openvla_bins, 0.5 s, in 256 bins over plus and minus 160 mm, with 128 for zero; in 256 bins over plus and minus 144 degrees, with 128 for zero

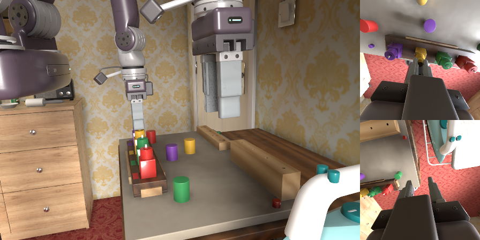R 59 -20 364, 7 97 21, 25 19 -95, 42. L -115 11 706, 5 97 22, 25 20 -95, 14. Base. Camera 291, -4 -97 -22

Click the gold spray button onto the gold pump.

128 128 128 128 128 128 114 128 130 128 128 128 128 83 128 128 128
